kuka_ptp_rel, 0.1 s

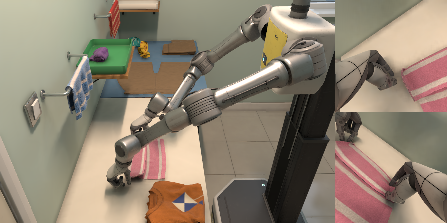R joints 45 22 -71 72 20 -45 68, 693 -14 20, -3 14 -99, 98 21 0, 9, tips 16 33 133, 16 70 135, 6 47 79, -11 43 70. L joints 71 32 -114 54 96 -31 46, 741 254 20, -36 -8 -93, -93 -3 36, 2, tips 16 -38 134, 17 -64 136, 7 -47 80, -11 -44 71. Torso joints 851. Base. Camera 567 1116 984, -1 -82 -57, -100 1 -1

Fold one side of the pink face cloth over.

R: PTP_REL {A1 0.17, A2 0.52, A3 0.23, A4 1.41, A5 0.18, A6 -1.02, A7 0.07}
R: GRIP(10.2)
L: PTP_REL {A1 1.52, A2 2.14, A3 -2.41, A4 5.13, A5 -8.55, A6 1.93, A7 9.58}
L: GRIP(5.6)
